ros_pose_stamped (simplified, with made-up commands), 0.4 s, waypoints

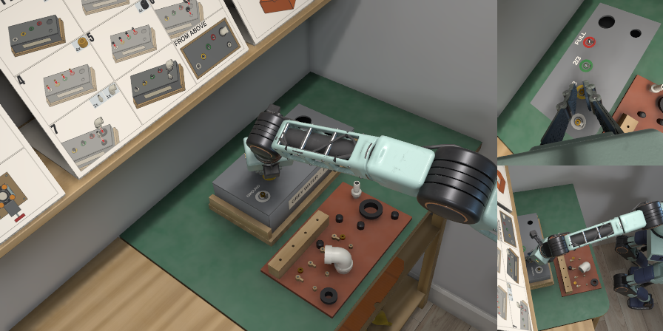R 660 292 920, 49 -22 -85, -40 -92 0, 17. Base. Camera -160 704 1871, 64 -28 -71, -49 -87 -10
pose: {position: {x: 0.6598, y: 0.2915, z: 0.9202}, orientation: {x: 0.941, y: -0.195, z: 0.271, w: 0.058}}
gripper: {position: 0.0173}
base: {forward: 0.0000, left: 0.0000, turn_left: 0.000}

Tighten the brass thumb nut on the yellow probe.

pose: {position: {x: 0.6606, y: 0.2908, z: 0.9198}, orientation: {x: 0.957, y: 0.098, z: 0.273, w: -0.028}}
base: {forward: -0.0001, left: 0.0000, turn_left: 0.000}
